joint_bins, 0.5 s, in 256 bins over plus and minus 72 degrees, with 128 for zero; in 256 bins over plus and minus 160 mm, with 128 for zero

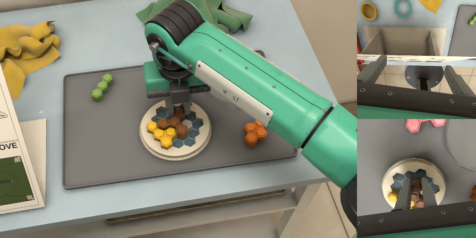R joints 73 34 -74 85 -105 95 42, 665 -195 41, 1 0 -100, 11 -99 0, 20. L joints 113 38 -91 86 108 -105 50, 619 219 333, 0 0 -100, 0 -100 0, 110. Torso joints 555. Camera 202 -207 701, 55 2 -83, -1 -100 -3

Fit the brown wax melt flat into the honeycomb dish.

127 128 128 128 127 127 128 28 128 128 128 128 128 128 128 255 128
